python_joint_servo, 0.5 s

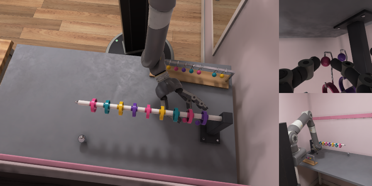R joints 1 60 -5 113 -5 -73 -50, 747 38 915, 87 29 -39, -24 95 19, 19, tips 0 -22 176, 30 94 176, 0 20 178, -30 94 176. Torso joints 858. Base. Camera 957 -191 1784, -37 7 -92, 20 98 0
arm.servo_j([0.012, 1.042, -0.091, 1.965, -0.086, -1.270, -0.868])
arm.gripper.move(0.019)
arm.move_thumb(0.000, -0.022, 0.176)
arm.move_index(0.030, 0.094, 0.176)
arm.move_middle(0.000, 0.020, 0.178)
arm.move_ring(-0.030, 0.094, 0.176)
torso.move(0.858)
base.move(0.000, 0.000, 0.000)

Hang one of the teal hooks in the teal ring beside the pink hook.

arm.servo_j([0.074, 0.925, -0.160, 2.077, -0.505, -1.315, -0.731])
arm.gripper.move(0.035)
arm.move_thumb(0.000, -0.030, 0.176)
arm.move_index(0.030, 0.122, 0.159)
arm.move_middle(0.000, 0.028, 0.178)
arm.move_ring(-0.030, 0.121, 0.160)
